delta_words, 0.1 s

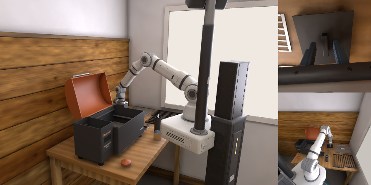R -142 580 1592, 0 100 0, -95 0 32, 36. Base. Camera 631, 0 23 97, 100 -2 0

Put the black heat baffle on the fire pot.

R down 7 tipaway 0 B500500500
